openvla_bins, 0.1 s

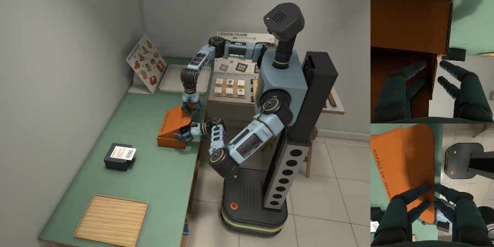R 35 -63 1292, 7 73 68, 98 7 -18, 8, tips 19 -13 130, 19 11 130, -19 11 130, -19 -12 130. L -36 53 1290, -91 19 37, -11 74 -66, 24, tips 19 21 131, 19 -18 131, -19 -20 131, -19 19 131. Base. Camera 1027, -3 -73 -68

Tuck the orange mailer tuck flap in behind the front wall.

128 128 128 128 128 128 10 128 128 128 128 127 129 128 128 129 128 128 129 135 128 124 125 129 129 56 128 128 128 128 128 128 128 128 128 128 128 128 128 128 128
